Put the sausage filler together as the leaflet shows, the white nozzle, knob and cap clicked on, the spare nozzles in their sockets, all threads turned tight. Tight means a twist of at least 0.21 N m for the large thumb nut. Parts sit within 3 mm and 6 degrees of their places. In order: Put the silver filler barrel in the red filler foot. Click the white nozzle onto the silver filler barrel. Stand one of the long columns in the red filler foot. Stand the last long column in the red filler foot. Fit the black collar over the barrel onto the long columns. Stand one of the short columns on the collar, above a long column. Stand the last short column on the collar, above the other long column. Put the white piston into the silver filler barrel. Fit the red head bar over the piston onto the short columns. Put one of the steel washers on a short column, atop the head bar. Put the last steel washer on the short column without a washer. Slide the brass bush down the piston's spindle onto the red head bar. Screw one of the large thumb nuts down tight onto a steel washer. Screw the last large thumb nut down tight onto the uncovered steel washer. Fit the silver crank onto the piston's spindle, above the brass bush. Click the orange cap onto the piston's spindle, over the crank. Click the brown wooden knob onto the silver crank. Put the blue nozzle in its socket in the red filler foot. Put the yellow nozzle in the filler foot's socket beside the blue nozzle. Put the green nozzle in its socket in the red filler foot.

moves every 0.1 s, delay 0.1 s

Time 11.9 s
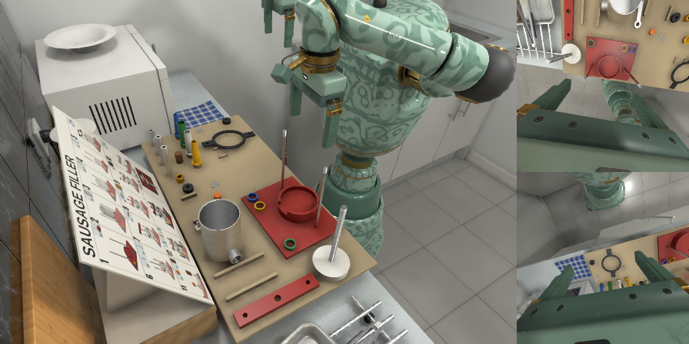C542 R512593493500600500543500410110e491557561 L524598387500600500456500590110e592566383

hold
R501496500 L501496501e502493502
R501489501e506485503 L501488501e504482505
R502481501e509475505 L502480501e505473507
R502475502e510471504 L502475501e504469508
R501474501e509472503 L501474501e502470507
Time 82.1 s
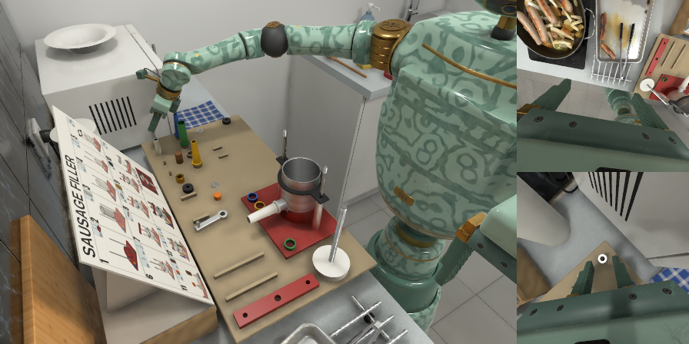C542 R414651466450587500502501600034e509592491 L557584284500600500450500587110e626547288

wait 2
R496507500
R491514500
R490516499
R492513500
R496507501
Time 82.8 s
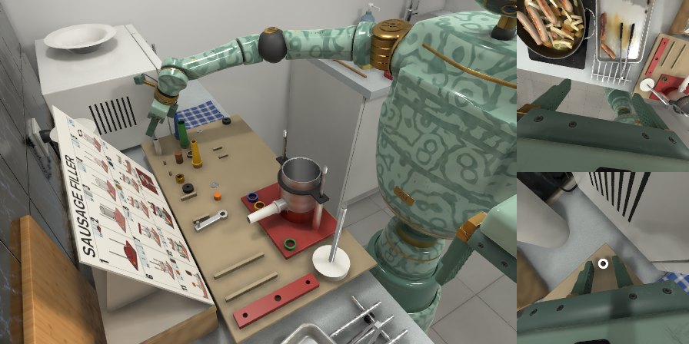C542 R411656465451587500501501600034e507596484 L556584284500600500450500587110e626547288

hold
hold
R501500500500500501466
R500500500
hold
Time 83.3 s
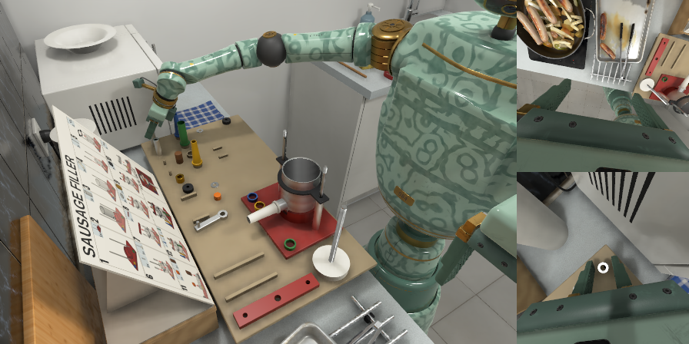C542 R410658466450586500501501600016e507596484 L557584284500600500450500587110e626547288

hold
R500498500
R500493500
R501488500
R501489500
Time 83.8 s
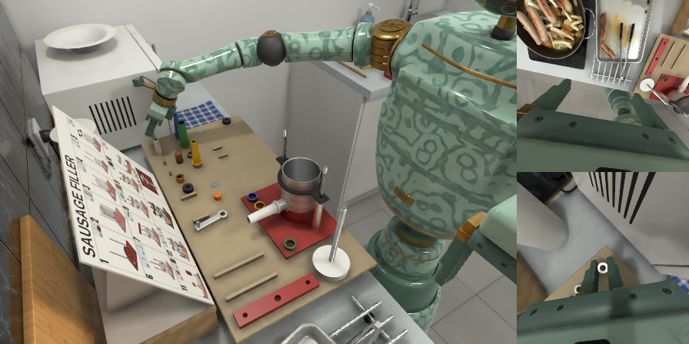C542 R410655466450586500502501600016e507595485 L556584284500600500450500587110e626547288

R501494500
hold
R500499500
hold
hold
R501488500
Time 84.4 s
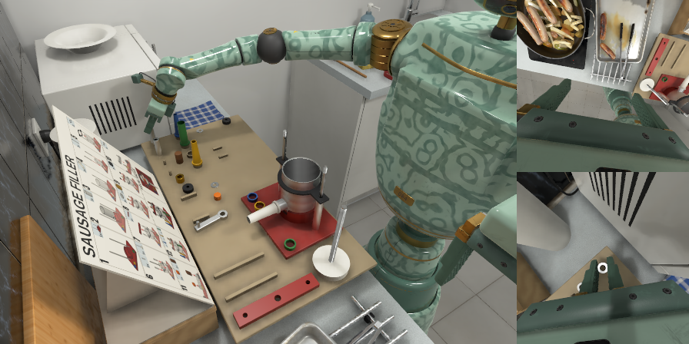C542 R410654465450586500501501600016e507594485 L557584284500600500450500587110e626547288

R503478499501498499500
R510474496503494497500
R518475491504489495500
R527474485505482493500
R536473481507475491500
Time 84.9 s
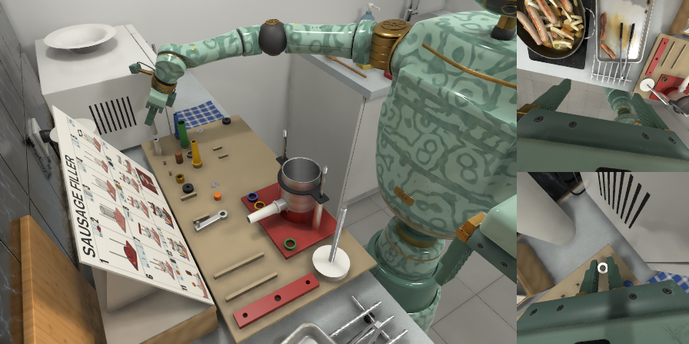C542 R415642463454589499490496599016e509587492 L557584284500600500450500587110e626547288

R541471479507472489500
R543471477506471489500
R543470476505469490500
R543471477504469490500
R543470477503469491500
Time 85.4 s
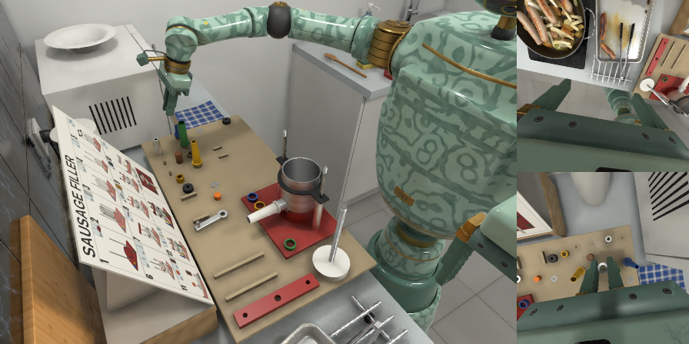C542 R437627451472596490440491579016e513579499 L557584284500600500450500587110e626547288

R544471477502469491500
R545473476500468492500
R545476476498468492500e503485501
R547479475497468493500e504488503
R548482474496468494500
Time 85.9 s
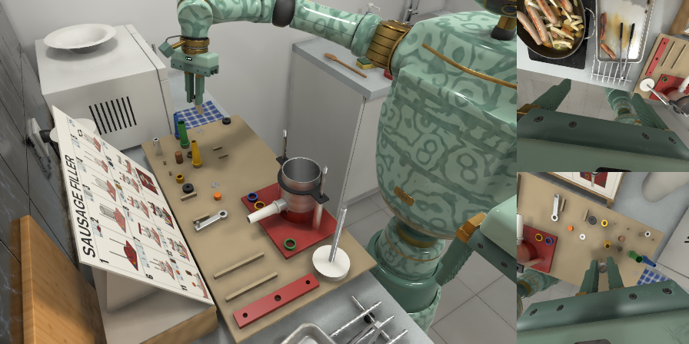C542 R458614440491598482408499539016e514573500 L557584284500600500450500587110e626547288

R549487474495469494500
R550490473493469495500
R550492473492469496500
R551493473491469496500
R551493473489469496500
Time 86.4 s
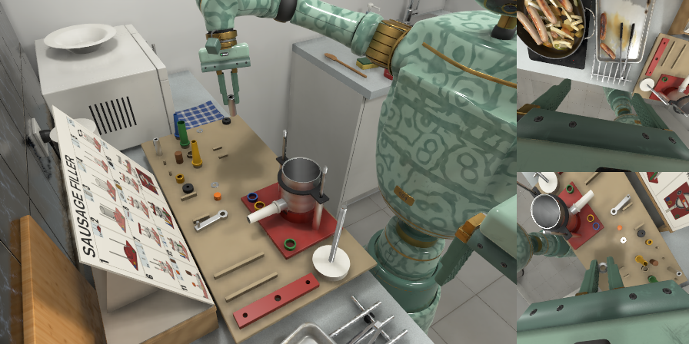C542 R486607425514595474403508477016e515571501 L557584284500600500450500587110e626546288

R549492474488470496500
R543491477488474497500
R537490480489478498500
R528490485491484499500
R518493491494489499500
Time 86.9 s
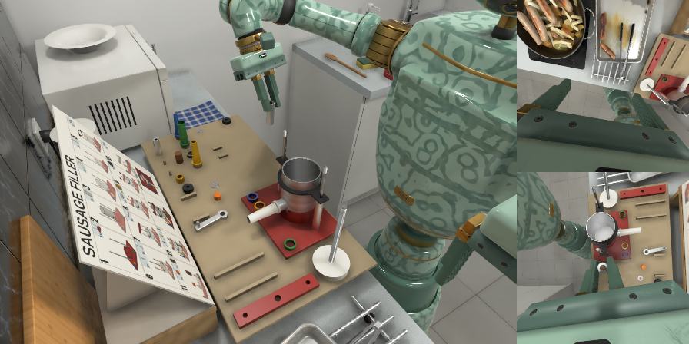C542 R508603414532589467423504436016e514572499 L557584284500600500450500587110e626546288

R509496495496494499500
hold
R501499500
hold
hold
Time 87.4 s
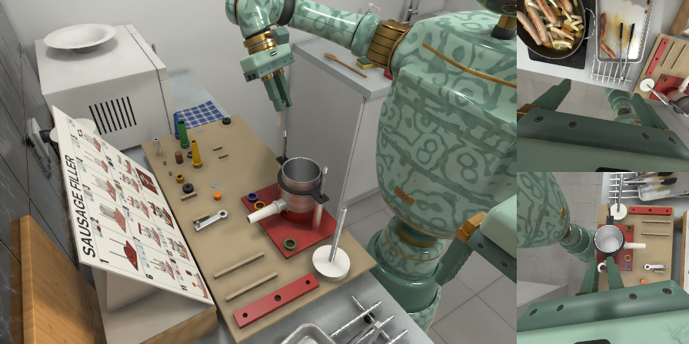C542 R512601412536587465430500428016e513573499 L557584284500600500450500587110e626546288

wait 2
R501500499
R503501497
R504502497
R504502497
R504502497
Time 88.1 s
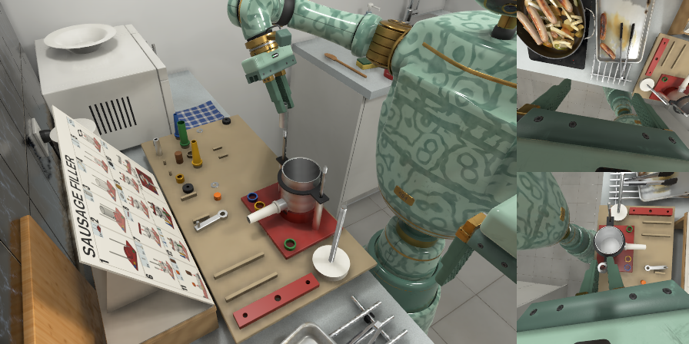C542 R514602410536587465430500428016e513573498 L557584284500600500450500587110e626546288

R504502497
R503503498
R502504499
R501505500
R500505500
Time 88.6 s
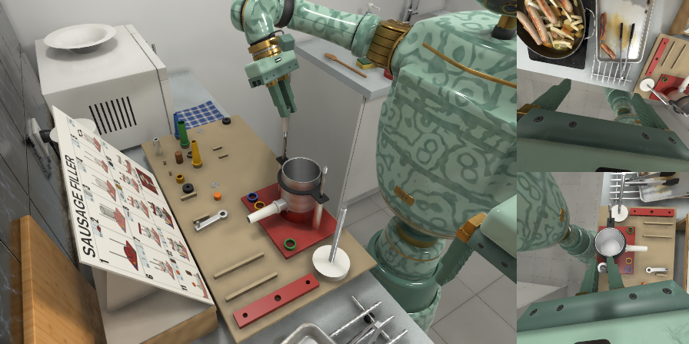C542 R515604409536587465430500428016e513574498 L557584284500600500450500587110e626546288

R500506500
R500506500
R500505500
R501505500
R501505500
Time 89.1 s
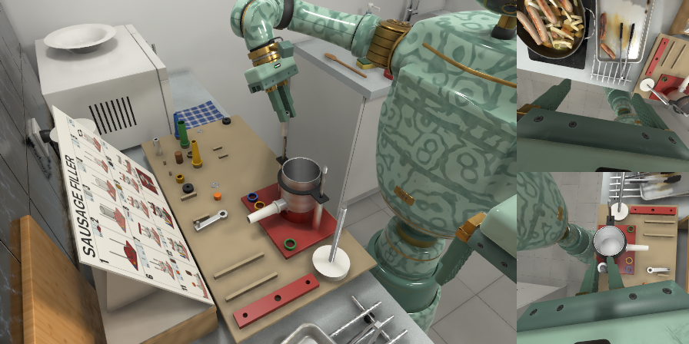C542 R515607409536587465430500428016e513575498 L557584284500600500450500587110e626546288

R500505500
R500504500
hold
hold
R500513500
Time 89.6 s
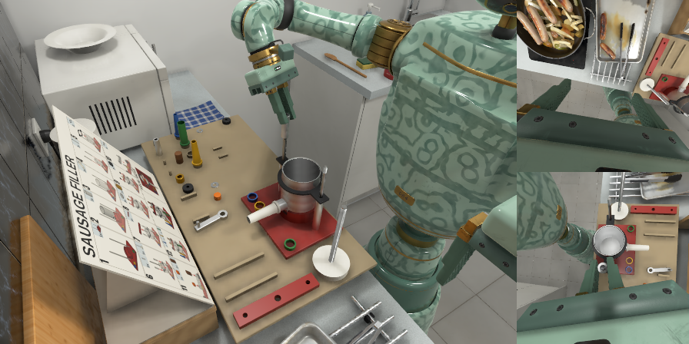C542 R515608409536587465430500428016e513575498 L557584284500600500450500587110e626546288

R500524500
R501531500
R500530500e501507503
R501526500
R500518500
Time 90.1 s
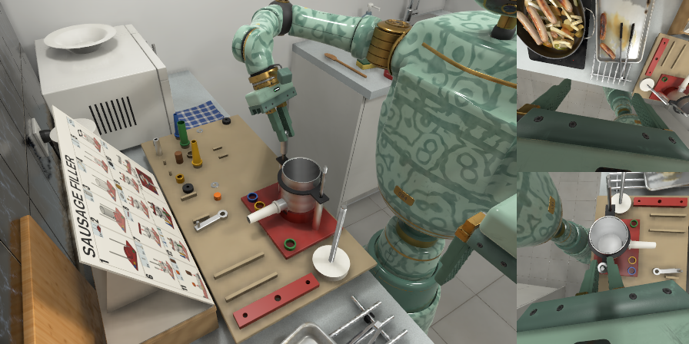C542 R515623409536587465430500428016e513580499 L557584284500600500450500587110e626547288

R500511500
R500506500
hold
hold
R501500500500500500517
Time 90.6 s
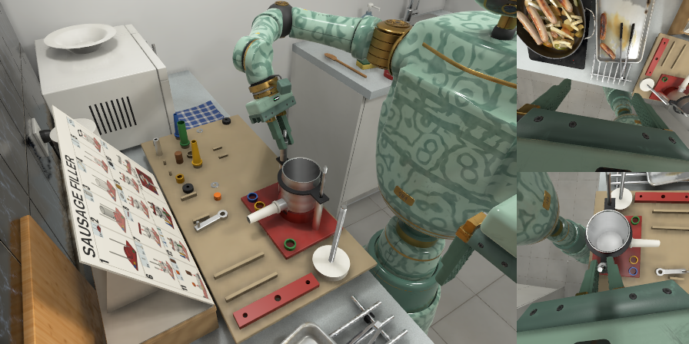C542 R515626409536587465430500428016e513581500 L557584284500600500450500587110e626546288

hold
hold
hold
R500499501
hold
hold
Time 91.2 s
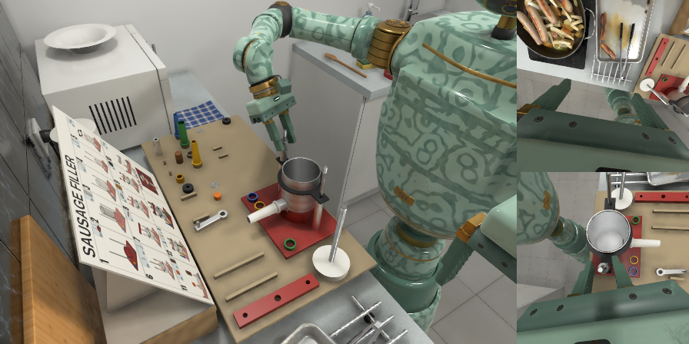C542 R515626409536587465430500428033e513581500 L557584284500600500450500587110e626546288

hold
R496490504
R491482508501501500500
R485484511502504500500
R479493514504509501500
R468504518507517502500
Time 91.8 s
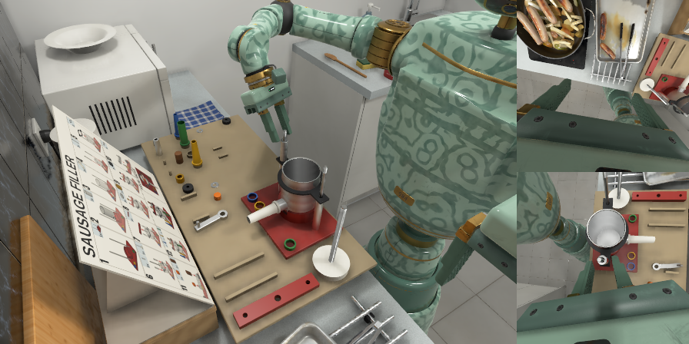C542 R510620413534587465427502432033e514579502 L557584284500600500450500587110e626546288

R458512521509524503500
R452515523509528503500
R449516525508530503500
R448515526506531504500
R447514526505532505500
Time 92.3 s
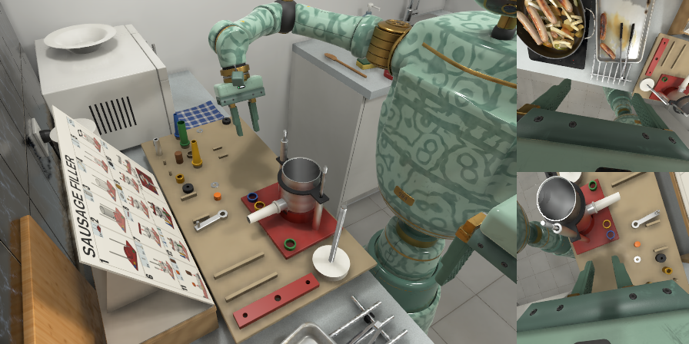C542 R486627425514593467404505473033e517580505 L557584284500600500450500587110e626546288

R447512526504532505500
R447511526502531505500
R448512526501531505500
R447513526499532505500e498503497
R448515526497532505500e497504496
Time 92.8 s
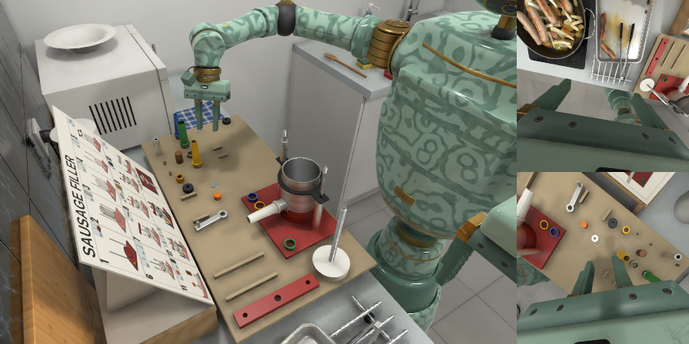C542 R457634438489595470405499530033e516583505 L557584284500600500450500587110e626546288

R449518526496532506500
R449520525494531506500
R451520523493530506500
R457519521493527506500
R465516516493521506500
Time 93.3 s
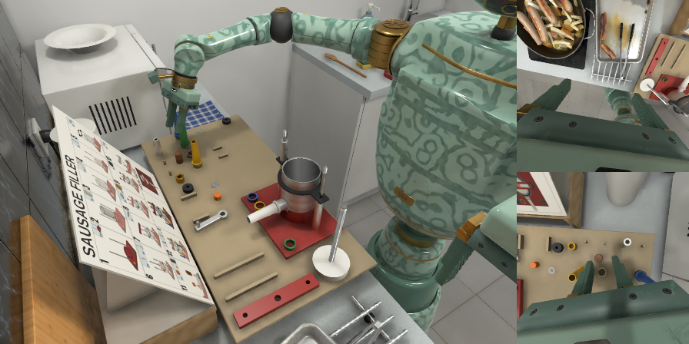C542 R430644451466590474436498577033e513588500 L557584284500600500450500587110e626547288

R475514509495513505500
R484513503497507503500
R492508500499504501500
R497503500
R500501500500500501500
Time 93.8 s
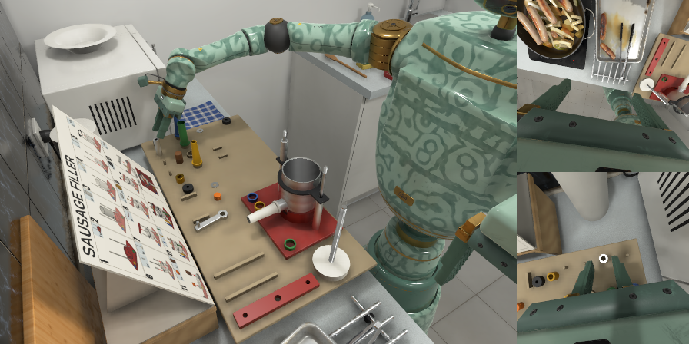C542 R421650455457587475451501587033e511591496 L556584284500600500450500587110e626547288

R501500500
hold
hold
hold
R496507498
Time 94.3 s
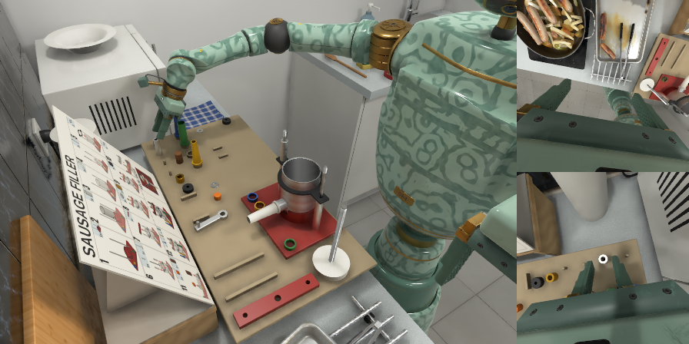C542 R421651455456587475451500587033e511591496 L557584284500600500450500587110e626547288

R493515496
R492517495
R493513496
R497506498
R500502500
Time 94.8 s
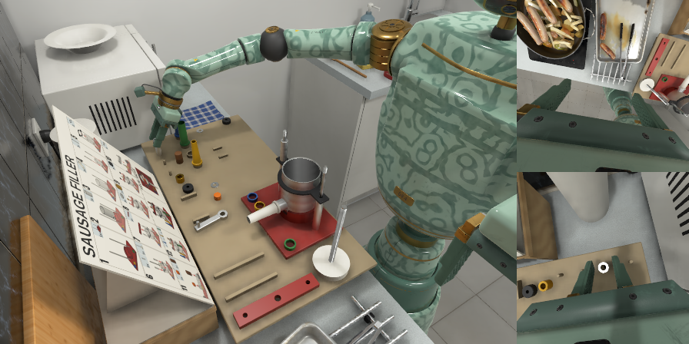C542 R417657452457587475451501587033e509595490 L556584284500600500450500587110e626547288

hold
R500499500500500500467
hold
hold
hold
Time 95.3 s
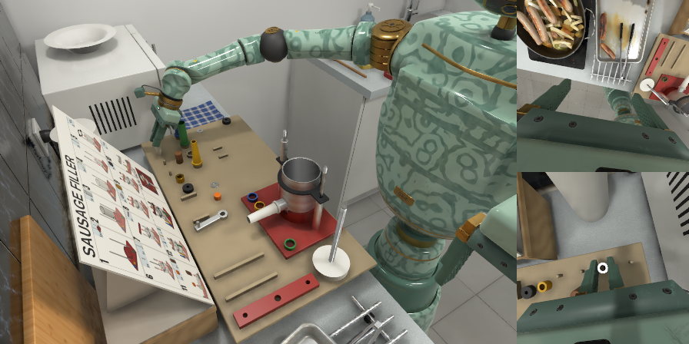C542 R417658453457587475451501587017e509595490 L557584284500600500450500587110e626547288

hold
R501493500
R501487500
R501489501
R500494501
hold
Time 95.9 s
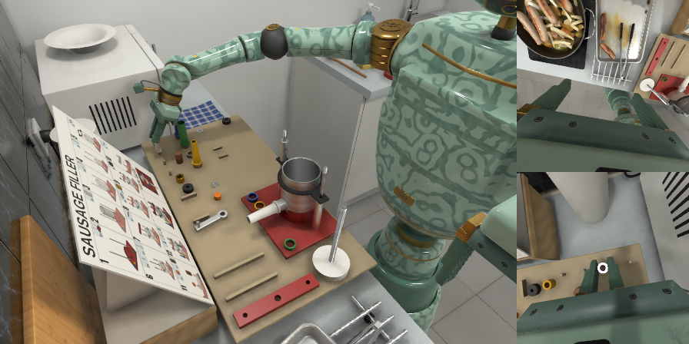C542 R417654453457587475451500587017e509593491 L557584284500600500450500587110e626547288

hold
hold
hold
R501489500
R503478498500499500500
R509476492501496499500
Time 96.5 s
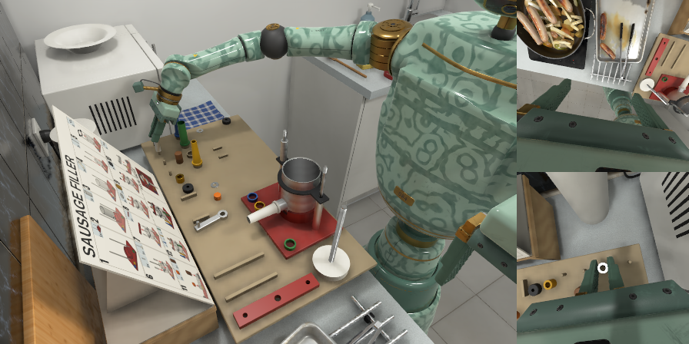C542 R417651453457587475451500587017e509591492 L556584284500600500450500587110e626547288

R517479483503493498500
R527481473504488497500
R536482463504483497500
R541482458504481496500
R544481457504480496500
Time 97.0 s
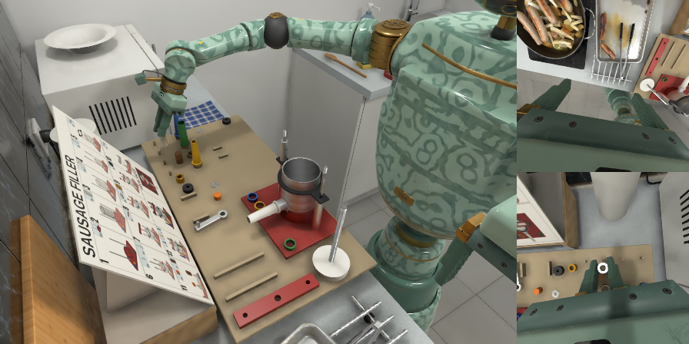C542 R430640439465589473434497575017e511586495 L557584284500600500450500587110e626547288

R546480457504479496500e498486496
R547480458503479496500e498486495
R548480460502479496500e497488493
R550480462502478497500
R551479463501478497500
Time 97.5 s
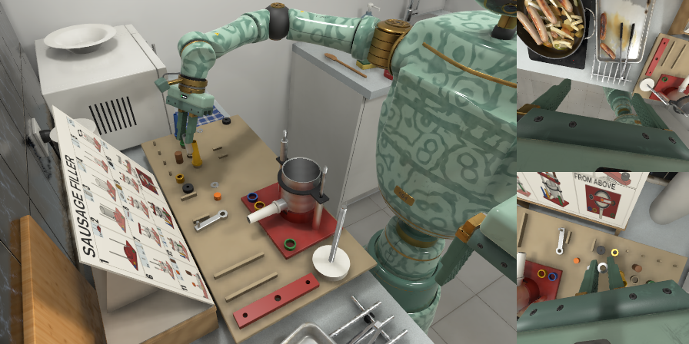C542 R452630420480593469413498549017e510580494 L557584284500600500450500587110e626546288

R552480464500478497500
R553480466499479497500
R554479467498479497500
R555479469498478497500
R556479471497478498500
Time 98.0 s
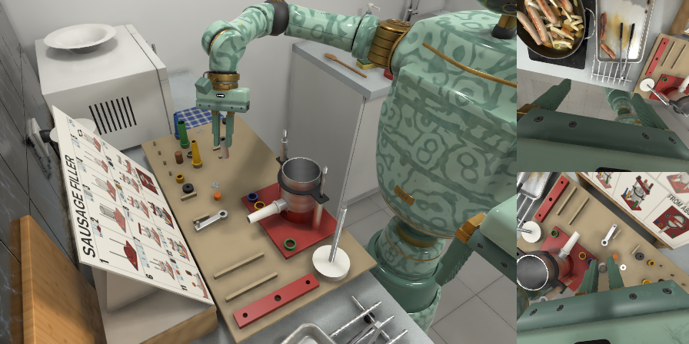C542 R483619400499593464400502508017e508575488 L557584284500600500450500587110e626546288

R557479473496479498500
R559479474495479498500
R558479476495479498500e497491485
R558479478494479499500
R553481480494481499500
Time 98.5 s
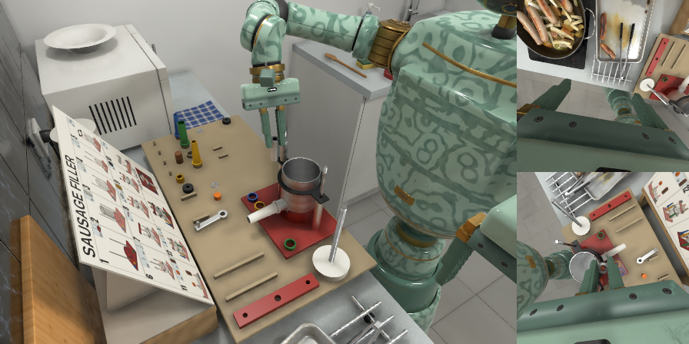C542 R513608386515590460405503470017e506571480 L557584284500600500450500587110e626547288

R545483483494484499500
R534488488496488498500
R523492492497492499500
R512495495
hold
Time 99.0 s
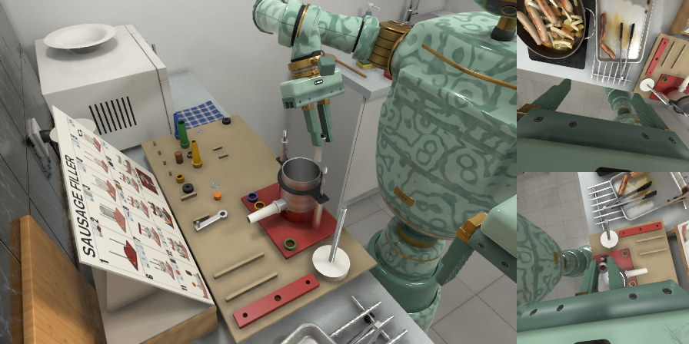C542 R532601380525587458414500449017e505569473 L557584284500600500450500587110e626547288

R502499500
hold
hold
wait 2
R501500499
R502501498
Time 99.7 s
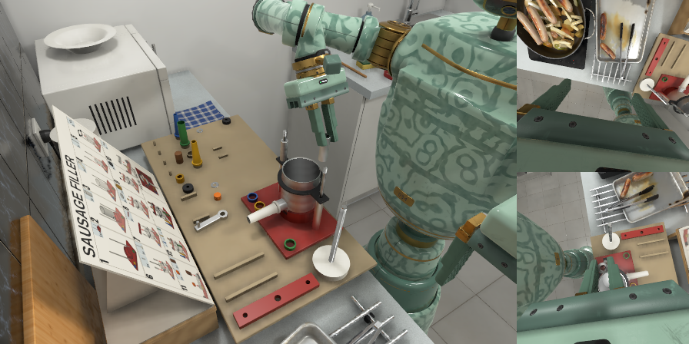C542 R533601379526587457414501449017e505569473 L557584284500600500450500587110e626547288

R503501496499499500500
R503501496
R503502496
R503503497
R502504498
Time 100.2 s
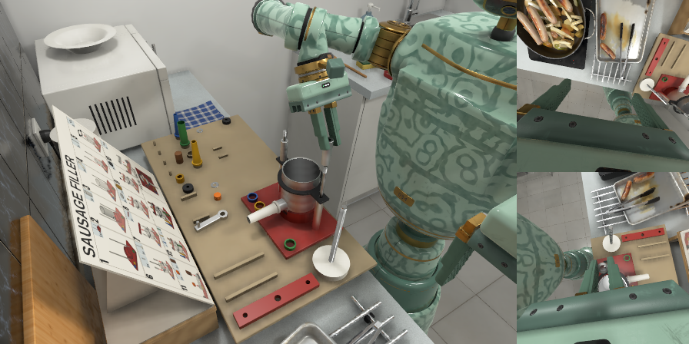C542 R534602377526586457414500448017e505570471 L557584284500600500450500587110e626547288

R501504499
R501505500
R501505501
R500505501
R500505500
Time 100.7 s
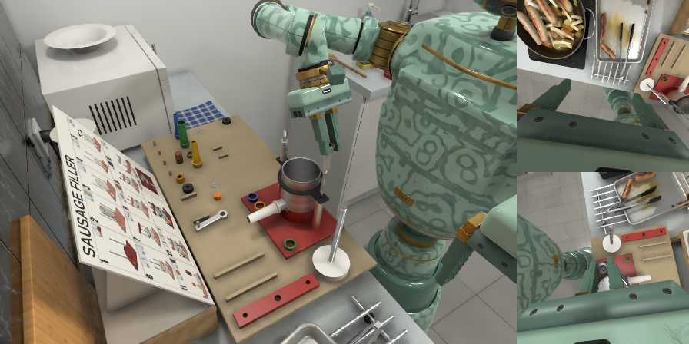C542 R534605377526586457414500448017e504571471 L557584284500600500450500587110e626547288

R500505500
R501505500
R501505501
R500505501
R500504500
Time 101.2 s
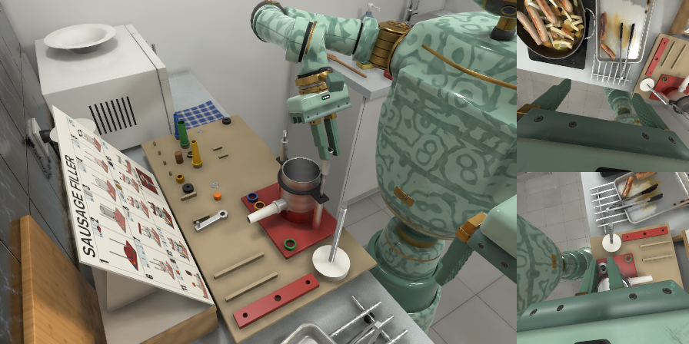C542 R534608377526586457414500448017e504573471 L557584284500600500450500587110e626547288

hold
hold
hold
R500509500
R500520500
R500529500
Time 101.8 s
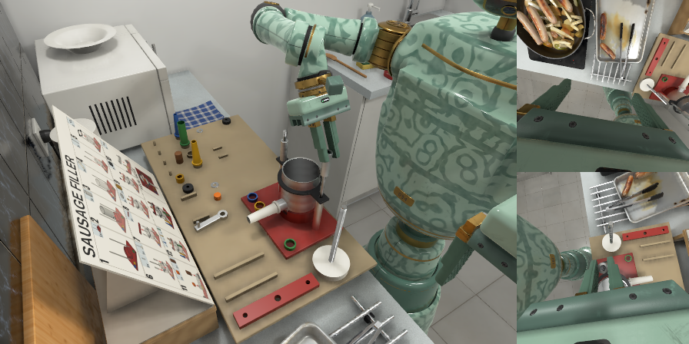C542 R534610377526586457414500448017e504574471 L557584284500600500450500587110e626547288

R500531500
R500526500
R500518500
R501511500
R501506500
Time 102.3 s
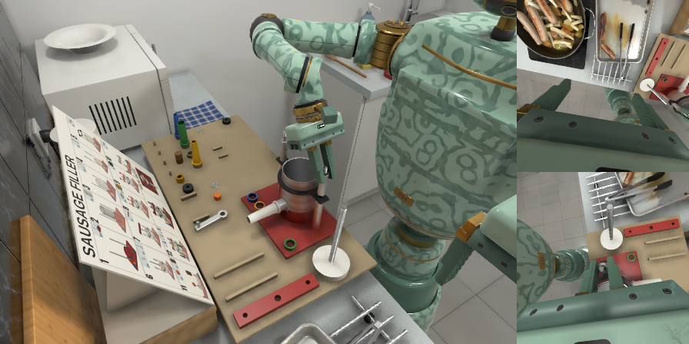C542 R534624377526586457414500448017e503581472 L557584284500600500450500587110e626547288

hold
hold
R500500500
hold
R500500500500500500516
hold
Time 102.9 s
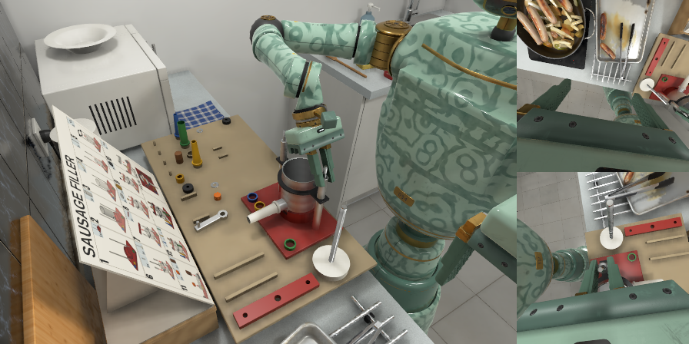C542 R534626377526586457414500448031e503582472 L557584284500600500450500587110e626547288

hold
R501499501
hold
hold
hold
R498489505
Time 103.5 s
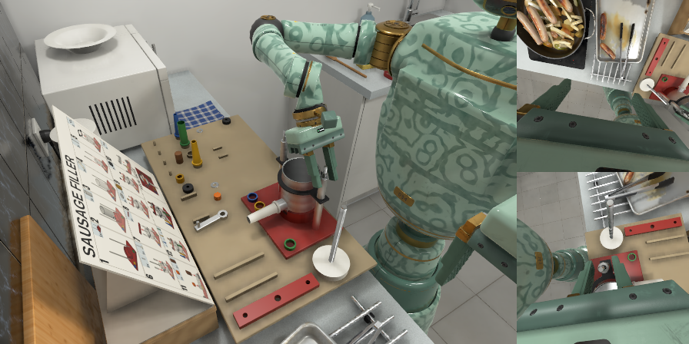C542 R534626377526586457414500448033e503582472 L557584284500600500450500587110e626547288

R495478508
R495467507503501501500
R498462502506501503497
R501466494507501504500
R503475487507501504500
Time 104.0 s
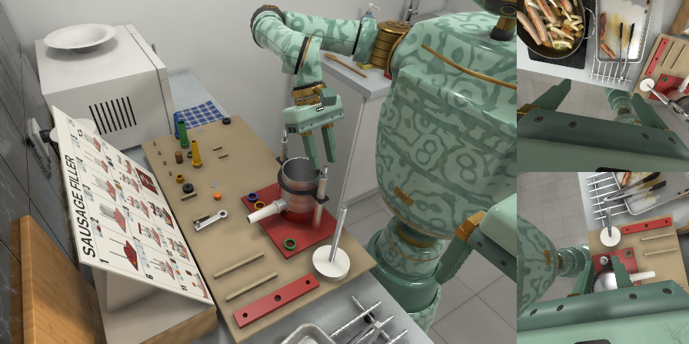C542 R532613379524589460414501449029e504574472 L557584284500600500450500587110e626547288

R505488476507501504500
R507501466507501504497
R508514462508501504500
R507521465507501505500
R505521476504501504500
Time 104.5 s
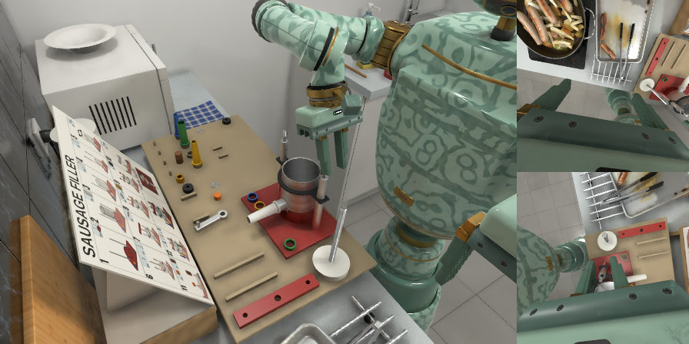C542 R536611364516595475413501451027e507564446 L557584284500600500450500587110e626547288

R503517487502500502500
R502510496
R501504499
hold
hold
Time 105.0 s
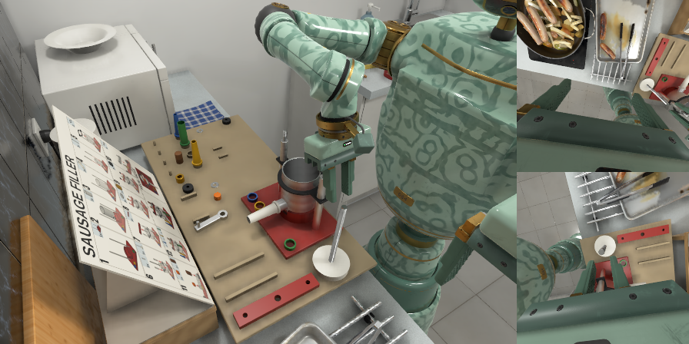C542 R537617358513597478413501451027e508566441 L557584284500600500450500587110e626547288

hold
hold
hold
R502509498
R503520496
R504526494
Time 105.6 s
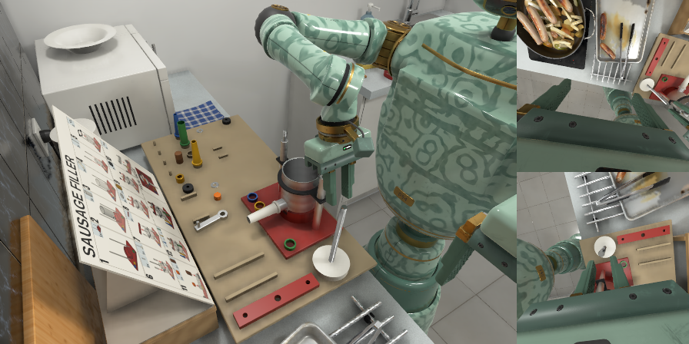C542 R538620358513596477413501451027e507567440 L557584284500600500450500587110e626547288

R504526493
R504527494
R504527494
R503522495
R502515497
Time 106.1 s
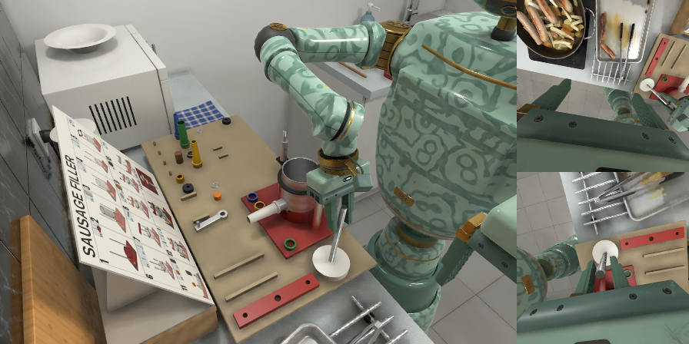C542 R540635354513597477413501451027e507576435 L557584284500600500450500587110e626547288

R501508499
hold
R501500500500501500500
R501499500500501500473
hold
